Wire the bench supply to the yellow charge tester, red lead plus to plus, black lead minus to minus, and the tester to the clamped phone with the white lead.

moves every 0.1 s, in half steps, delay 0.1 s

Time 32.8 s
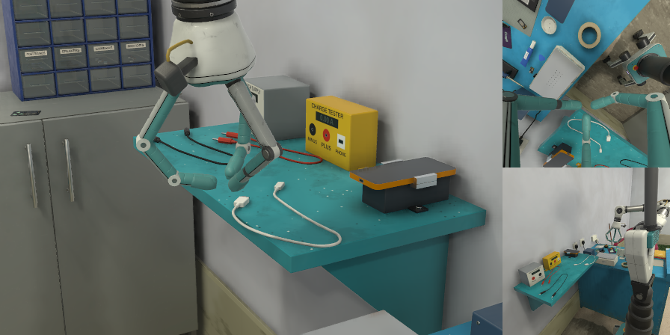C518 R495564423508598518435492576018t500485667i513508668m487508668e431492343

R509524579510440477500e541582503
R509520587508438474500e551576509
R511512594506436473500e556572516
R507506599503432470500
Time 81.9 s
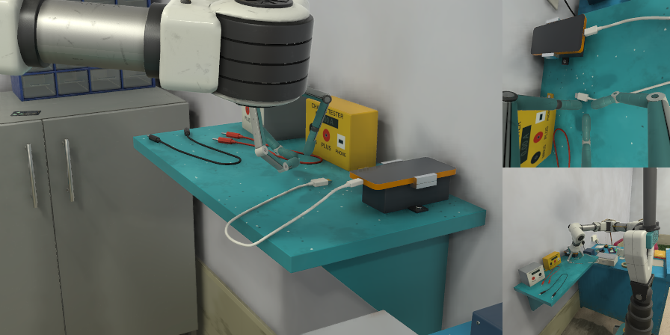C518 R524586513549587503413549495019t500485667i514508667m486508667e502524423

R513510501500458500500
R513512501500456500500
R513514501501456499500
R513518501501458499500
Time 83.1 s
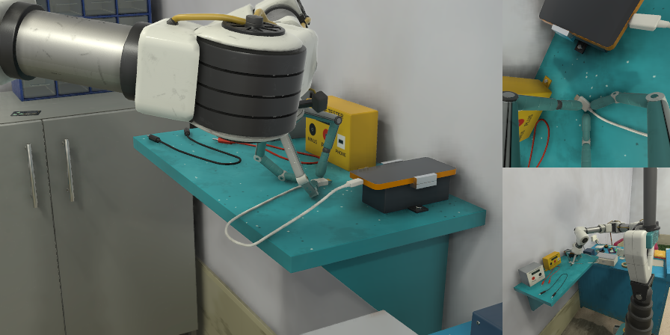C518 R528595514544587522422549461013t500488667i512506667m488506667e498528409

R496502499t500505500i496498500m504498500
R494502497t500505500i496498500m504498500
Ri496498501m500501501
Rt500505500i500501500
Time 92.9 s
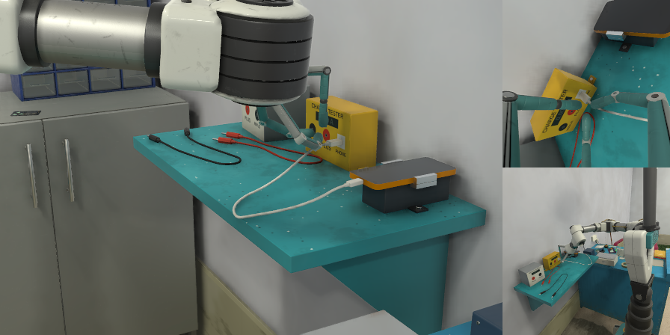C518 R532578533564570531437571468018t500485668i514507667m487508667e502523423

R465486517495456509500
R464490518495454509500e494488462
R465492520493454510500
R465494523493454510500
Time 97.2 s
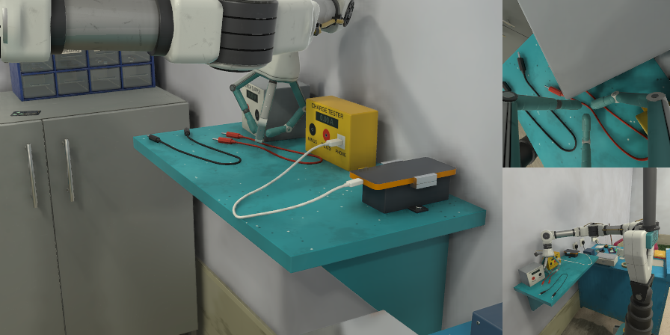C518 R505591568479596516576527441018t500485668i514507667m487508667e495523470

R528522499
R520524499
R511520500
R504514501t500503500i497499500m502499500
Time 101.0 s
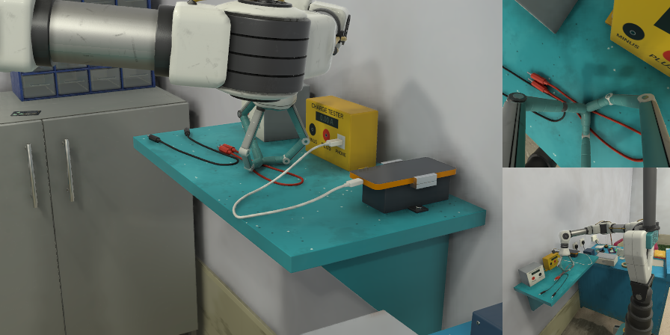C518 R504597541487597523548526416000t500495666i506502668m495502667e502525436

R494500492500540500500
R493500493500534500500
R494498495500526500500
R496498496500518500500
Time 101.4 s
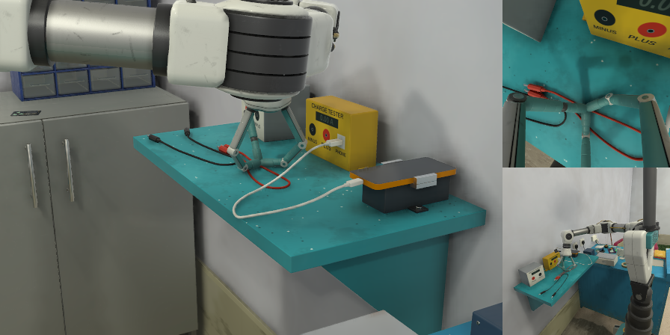C518 R504597540493597525525526407000t500495666i506502668m495502667e502524432

hold
hold
R497500500500502500500
hold
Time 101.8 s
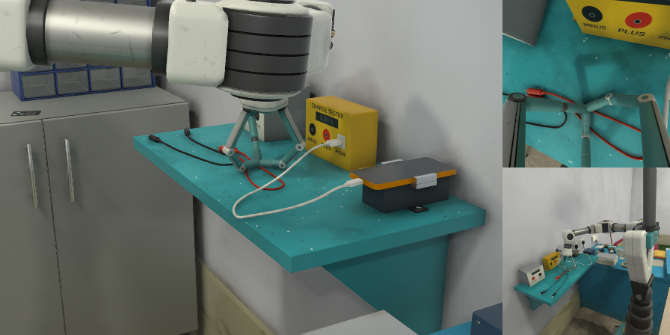C518 R504597539495597526520526405000t500495666i506502668m495502667e502524432

hold
hold
hold
R500498497497492500500
R501498493494482497500
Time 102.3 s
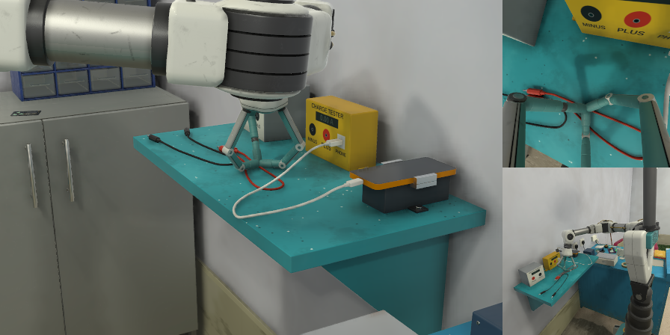C518 R504597539495597525520526405000t500495666i506502668m495502667e502524432

R504498490491470497500
R505498488490462496500
R505498486487458496500
R506498484487458493500
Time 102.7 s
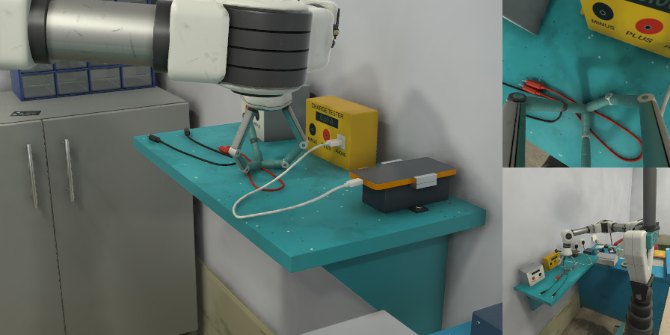C518 R505597537492598520535521409000t500495666i506502668m495502667e502523434

R508498483488464495500
R508500483491474495500
R506500484
R507500487499494499500
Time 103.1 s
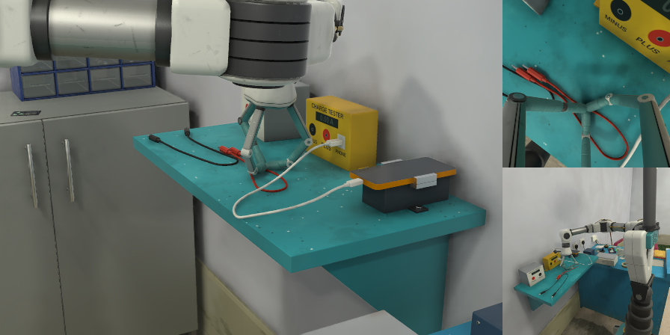C518 R506597533492599512554514417000t500495666i505502668m495502667e502521436

hold
hold
hold
hold
R496500502t500505497i491496495m508496496
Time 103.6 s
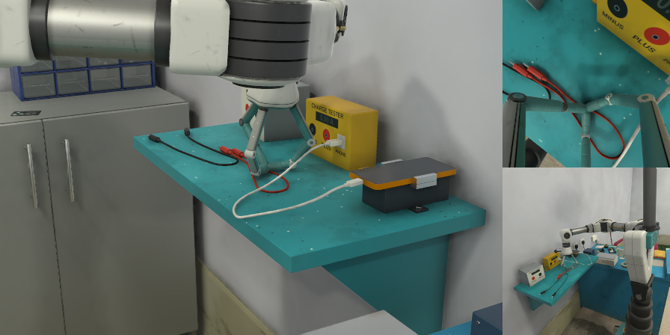C518 R507597532492599512554514417000t500495666i505502668m495502667e502521435

R494498503t500499499i498500497m501500498
R492496506t500492501i505504499m494504500
R489490509t500490501i508505500m491506501
R482474519t500493502
R477458531504500501500t500497501i504502501
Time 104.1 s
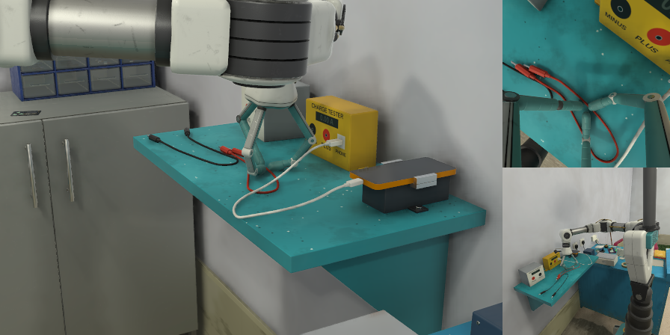C518 R506596533492599512554514417014t500486667i511506667m488507667e502521436

R472450545514502508500
R468450552526504516500
R469460554533504523500
R472470548538506524500
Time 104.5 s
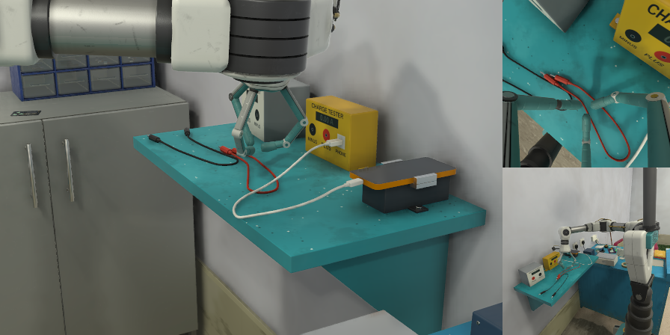C518 R501588542485596523552528419018t500485668i513507668m487508667e502522436

R477480539536506523500
R483486530533506520500
R489492520525504515500
R493496513517502511500
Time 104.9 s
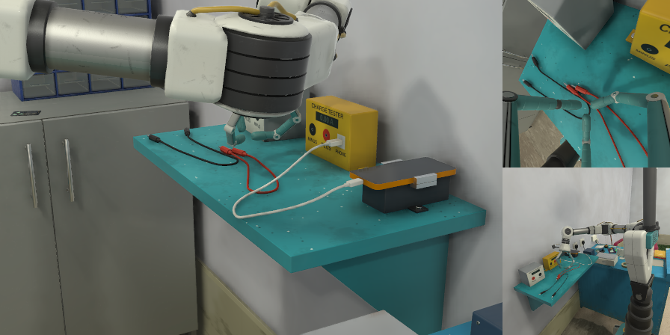C518 R497585548476588540545547424018t500485668i513507668m486508667e502528432

R496498507512500505500
R494500503506500503500
hold
hold
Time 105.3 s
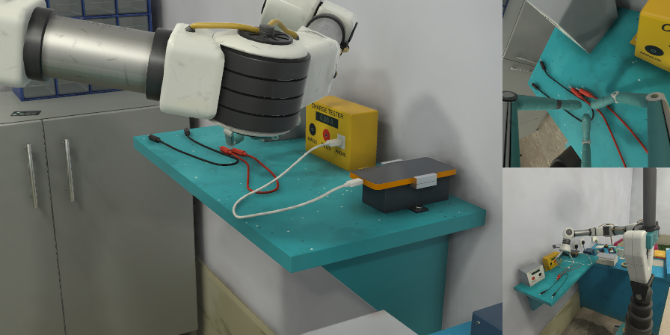C518 R496585549473585546543553427018t500485668i513507668m486508667e501532429

R499498501
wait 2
R496506513500494500500
R495516526500488500500
R494530536500484500500
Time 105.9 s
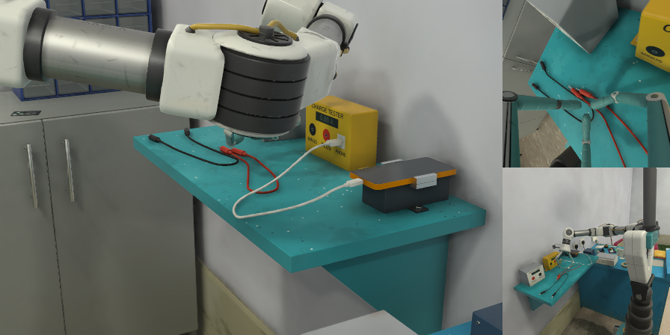C518 R496585550472585545544553428018t500485668i513507668m486508667e501533430

R494538536500484500500
R494538527500488500500
R495534517
R496526510
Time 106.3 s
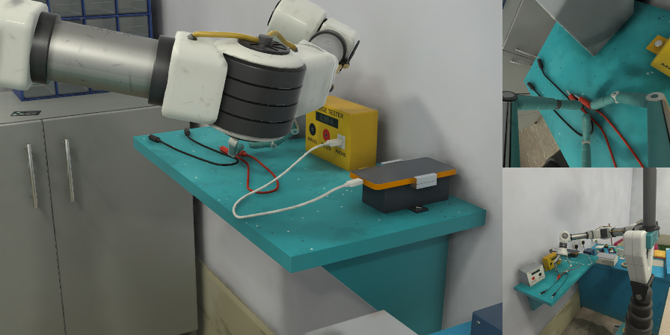C518 R496592556468585543550553432018t500485668i513507668m486508667e500537438

R497520506
R497518503
R499518501t500503500i497499500m502499501
R499516499t500505500i496498500m503499501
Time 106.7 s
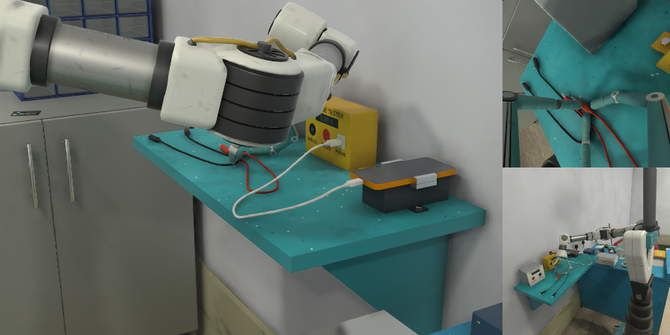C518 R496594556468585543550553432018t500485668i513507668m487507666e500538438

R500514500t500505500i496498500m503500502
R500514500t500502500i496498500m504500502
R500516500t500500499i496498500
Rt500500499i496498500m504500502
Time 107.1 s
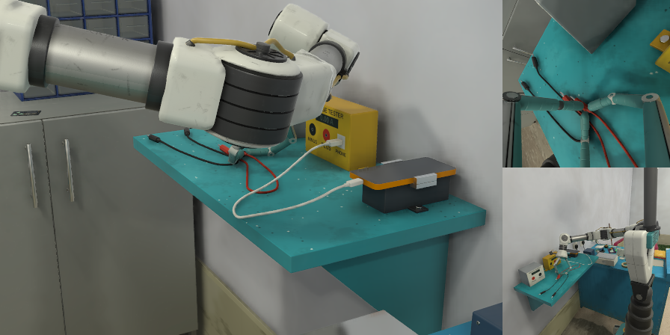C518 R496595555468585543550553432010t500487668i508504668m489503666e500538438

Ri500501500m504501502
Rt500500501m505502502
Rt500501500i497500499m502503501
Rt500503499i494498498m505502499
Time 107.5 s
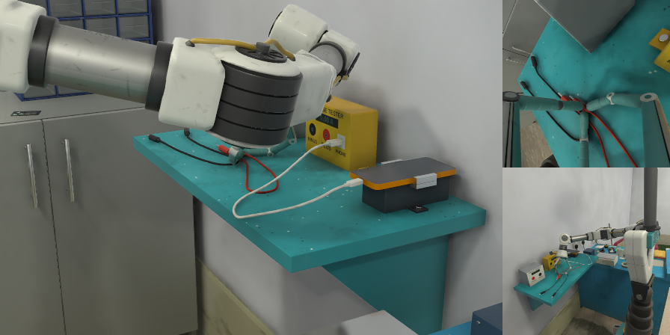C518 R496595555468585542550553432008t500488667i508503667m489502666e500538438

hold
R497512503
R497510503t500502499
R497506503
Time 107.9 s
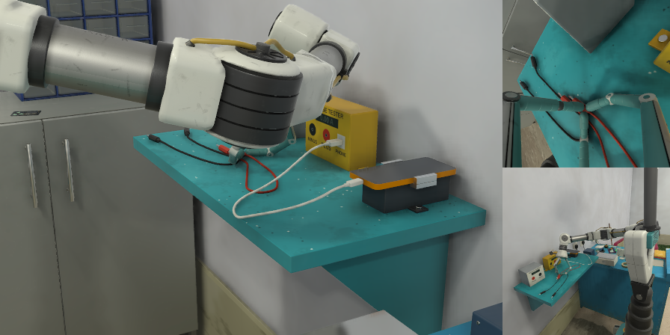C518 R496595555468585543550553432006t500489666i507502667m489502666e500538438

R497502503
R497492503t500502500i494498497m507501499
R497482503t500503499i493497496m508500498
R497468503t500503499i492497495m509499497e504480496
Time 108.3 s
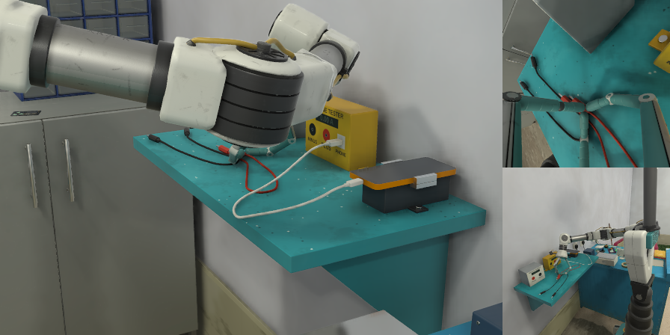C518 R496595555468585542550553432005t500491665i506502668m489502666e500538438

R497460500t500504499i491497495m509498496
R497466500t500504499i490496495m509497496
R497480500t500504498i489496494m510497495
hold
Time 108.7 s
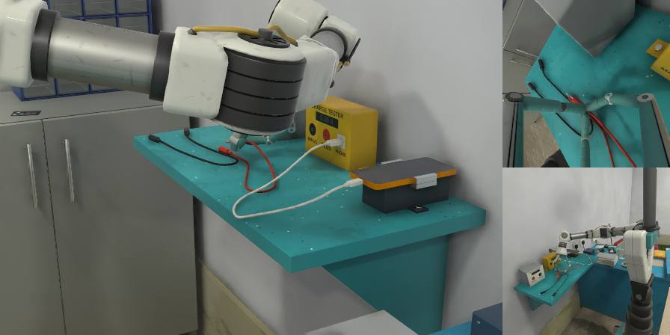C518 R496589556468585543550553432001t500494664i506501668m492503666e501534438

Rm510496495
Rt500503499
hold
hold
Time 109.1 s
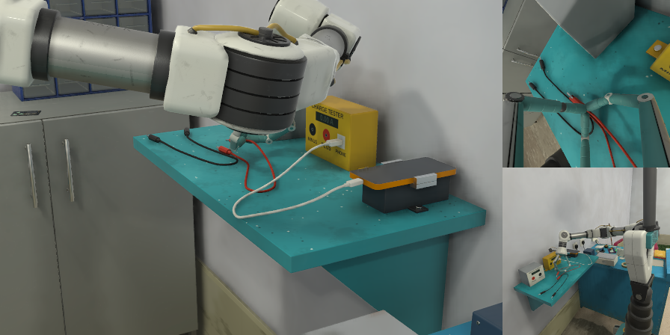C518 R496589556468585543550553432001t500494664i506501668m492503666e501534438

Rt500502500i490497495m509497496
R497500500t500501500i491497495m507498497
hold
Ri491497495
Rm508498496
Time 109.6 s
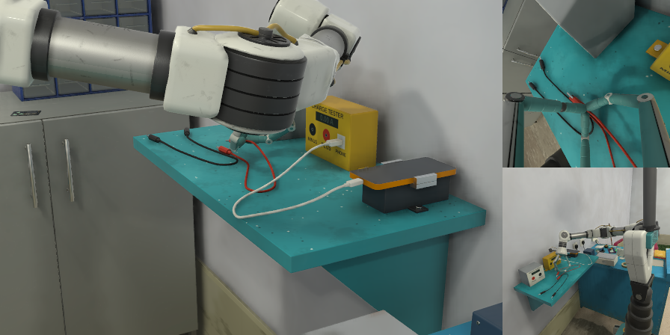C518 R496589556468585543550553432001t500494665i506501668m492503667e501534438

Rt500502499
hold
hold
R499490499501504499500
R500484497501510499500
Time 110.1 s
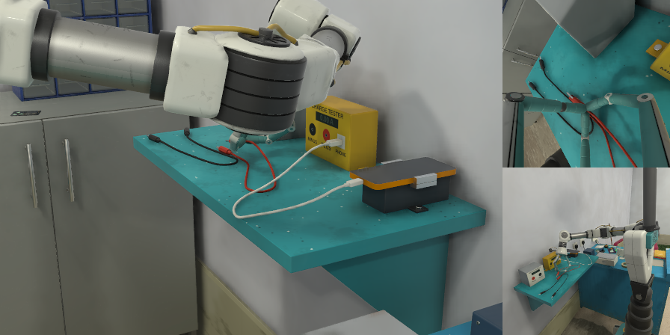C518 R496589555468585543550553432001t500494664i506501668m492503667e501534438

R503478494504522498500
R505480491506532497500
R507484487508540497500
R507486487508542497500
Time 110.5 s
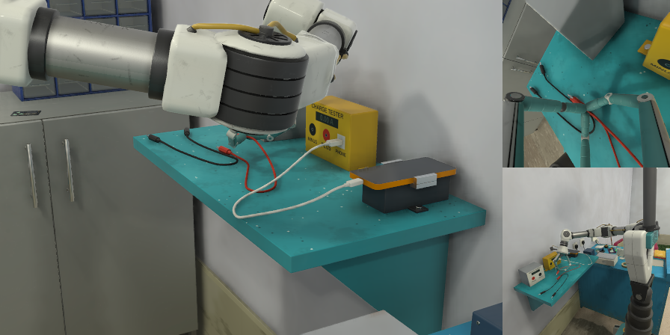C518 R497587555474584547543554428001t500494664i506501668m492503667e501533433

R507488487508544497500
R508490488507544495500
R509492487507542495500
R509492487505542494500
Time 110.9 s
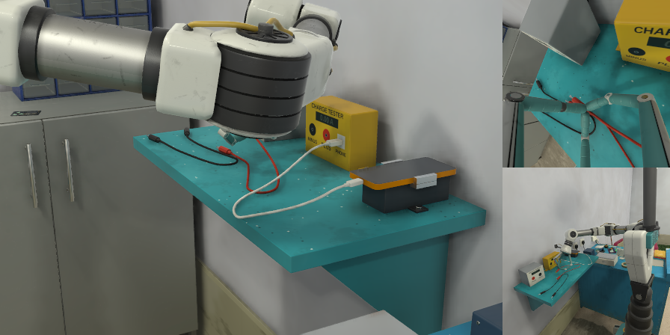C518 R500585553491582557523557421001t500494664i506501668m492503667e501530423

R511494485505542494500
R509494487505544494500
R509496487504544493500
R509496487504544493500t500503499i490497494m508497496
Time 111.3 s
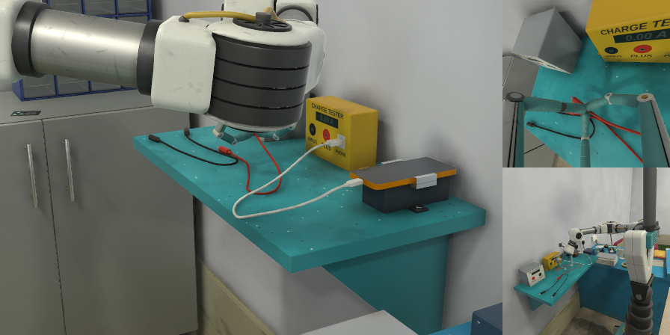C518 R504584551508580560505560420001t500494664i506501668m492503667e501527418

R509496487504544493500i489496494m509497496
R509496487504544493500t500504498i488496493m510496495
R511496485503544491500i488495493
R511496488503544491500t500504498m511496494
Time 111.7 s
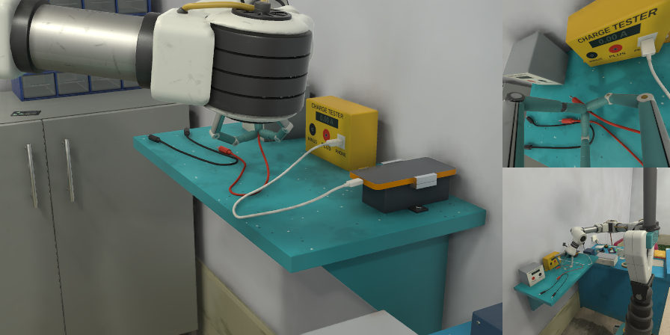C518 R507583548526578557488562422001t500495664i506501668m492503667e501526419

R511496488503544491500e504492525
R511496488503544491500
R512496487501544490500
R512498487501544490500
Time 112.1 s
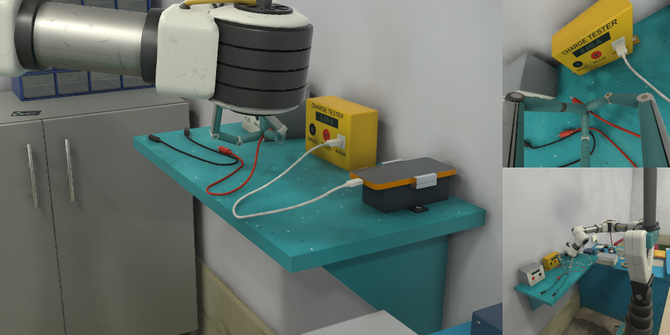C518 R510583545543575550472564428000t500495664i506501668m492502667e502525424

R514498488498544490500
R514498488498544490500
R514498488498544490500
R515500490498544490500t500502500i490497495m508498497
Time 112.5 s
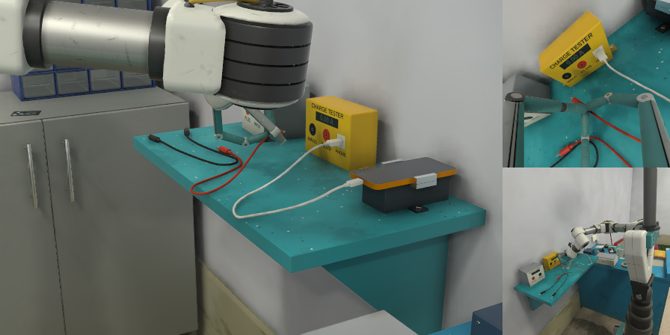C518 R514583542557573539460565436000t500495664i506501668m492502667e502525431

R515500490498544490500
R517500491497542492500m508498496e497500560
R518500492497540492500m508497496e498484558
R517500494498534493500e498470552
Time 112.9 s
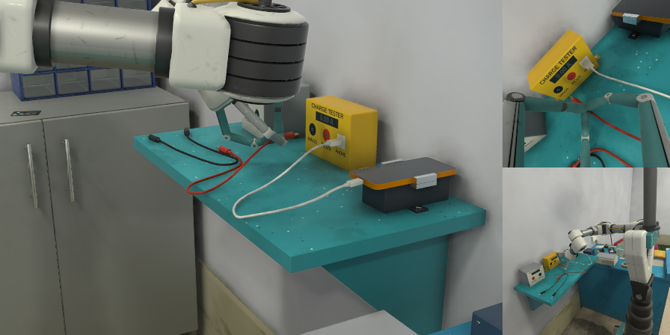C518 R518583539569570520447567448001t500494665i506501669m492503668e501525443

R517500497497528494500e499468543
R520500499498522496500e498472531
R520502502e498476520
R520502505e500478508
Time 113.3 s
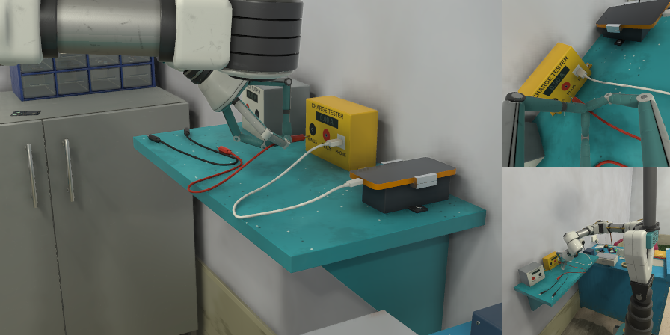C518 R521583537573568509442568456001t500494665i506501669m492503668e501521449

hold
hold
hold
R499498501
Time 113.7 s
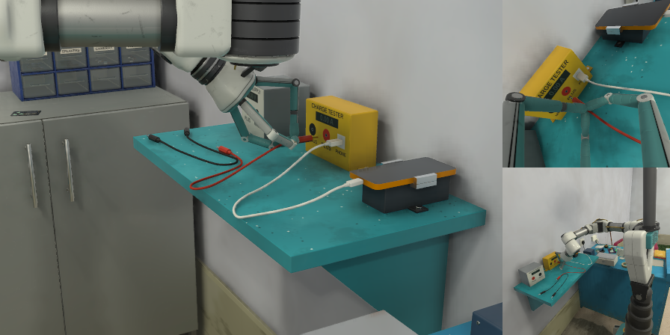C518 R524584538574567507441569457001t500494665i506501669m492503668e501518451

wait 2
R503498503500504500500e499494504
R509498505500506497500e496486516
R510496510500508497500e496480519
R510496510500508497500e496480519
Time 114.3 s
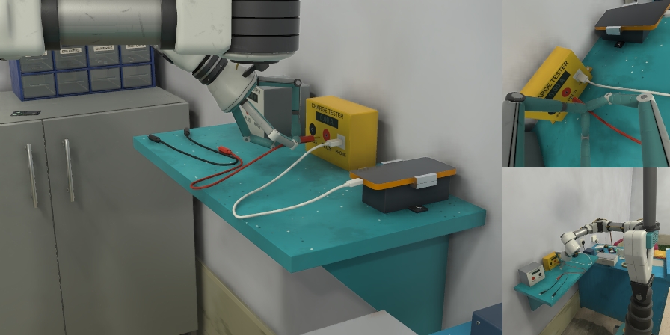C518 R525584538574567505441569459001t500494665i506501669m492503668e501516452

R509496508501506499500e498486511
R507498507
R509498505
R509498505
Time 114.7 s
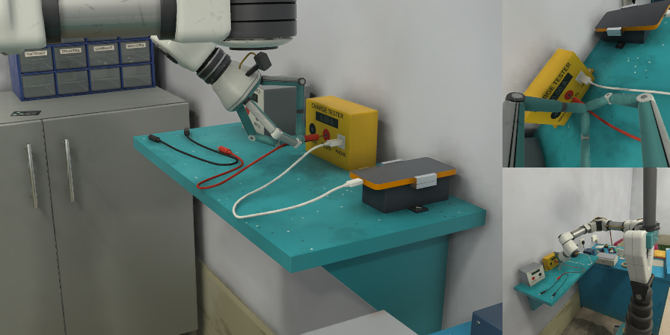C518 R527584539575566503440570461001t500494665i506501669m492503668e500515454

R507496504
hold
hold
R499498501
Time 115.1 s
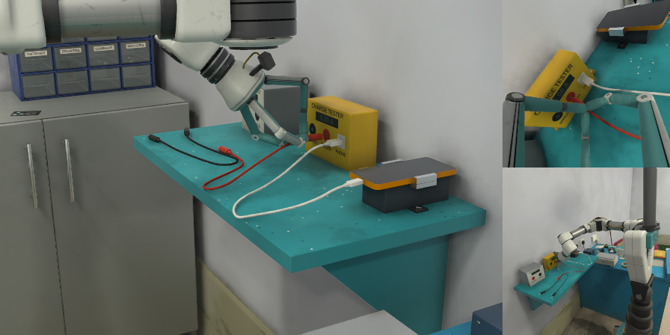C518 R528584540575566503440570461001t500494665i506501669m492503668e500515454

hold
hold
R506498505
R515498511
R523498513
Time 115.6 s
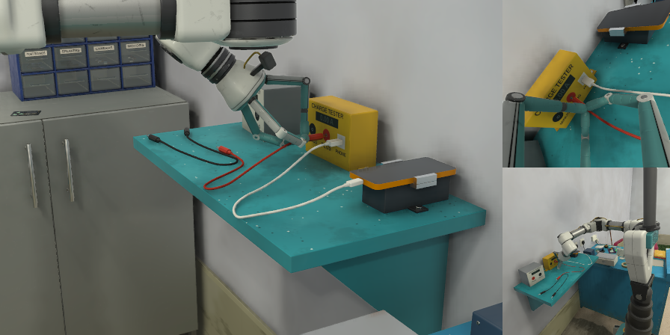C518 R529583540575566503440570461001t500495665i506501669m492503668e500515454

R523498513
R517498511t500503498i489496493m509496495
Rt500504498i488495493m510495495
Rt500504498i487494492m511494494
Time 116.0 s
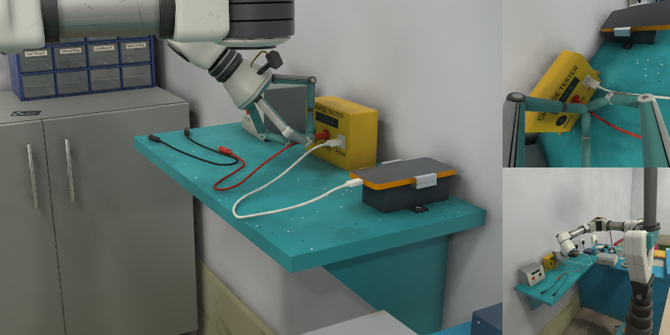C518 R531583541575566503440570461001t500496664i506503668m492504667e500515455

hold
hold
R501498501
R496498499
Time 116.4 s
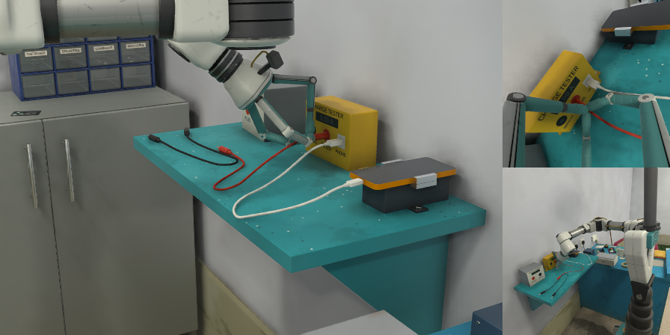C518 R532583541575566504440570461000t500496664i507503668m493505667e500515455

R494498497
R490498496
hold
hold
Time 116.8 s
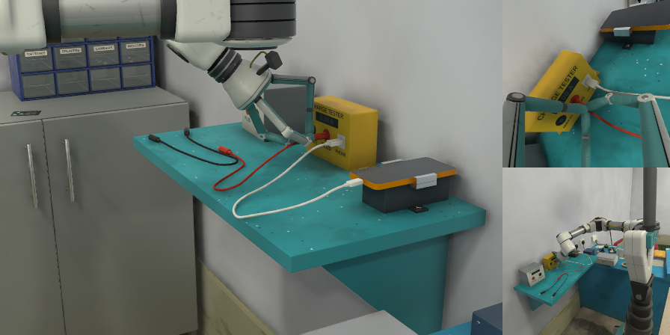C518 R531583541575566504440570461000t500496664i506501669m492503668e500515455

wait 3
Rt500500499i492497494m507498495
Rt500494502i500502497m500502498
Rt500490503i506506499m495505500
Rt500491503i507507500m494505501
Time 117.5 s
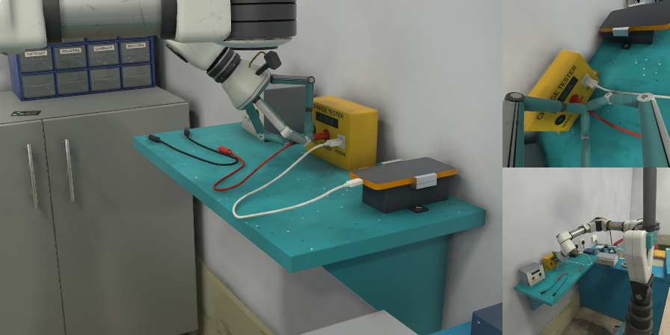C518 R531584541575566503440570461001t500493665i506501668m492503667e500515455

Ri507505501
Ri502502500
hold
hold
R493488499i500499500
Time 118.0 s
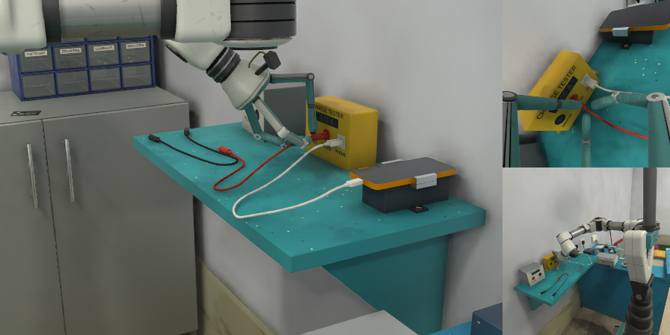C518 R531583541575566503440570461018t500485668i514508668m487508668e500515455

R487476499
R475464501501494501500
R462458509502486504500
R450462519502474507500
